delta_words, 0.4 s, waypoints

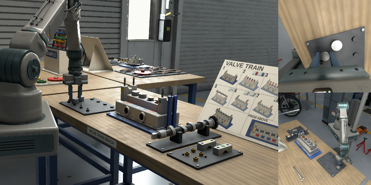R -291 393 1619, 0 100 0, 88 0 48, 32. Base. Camera 1244, 1 21 98, 100 -4 0

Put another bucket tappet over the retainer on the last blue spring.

R right 2 up 41 near 3 close 32 B500500500
